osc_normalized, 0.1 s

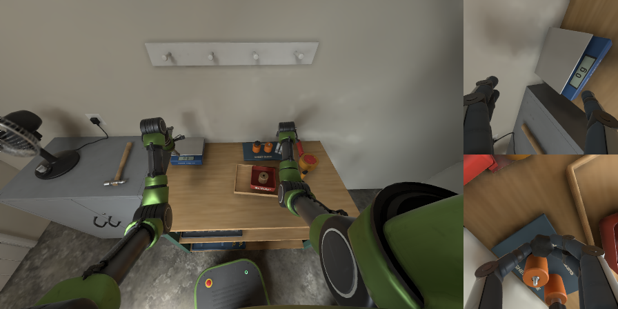R 691 -464 80, 1 0 -100, -77 63 0, 26, tips 0 -22 144, 12 22 146, -12 22 146. L 762 158 217, 74 -6 -67, -67 -10 -74, 126, tips 0 75 145, 12 -74 147, -12 -74 147. Base. Camera 111 -18 818, 63 -14 -77, -22 -98 0

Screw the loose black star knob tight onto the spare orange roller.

[0.049, 0.037, 0.046, 0.000, -0.002, 0.066, 0.81, 0.000, 0.000, 0.000, 0.000, -0.007, 0.000, 0.000, -0.007, -0.003, 0.000, 0.000, 0.000, 0.000, 0.000, 0.000, -1.00, 0.000, 0.000, 0.000, 0.000, 0.000, 0.000, 0.000, 0.000, 0.000, 0.000, 0.000, 0.000]
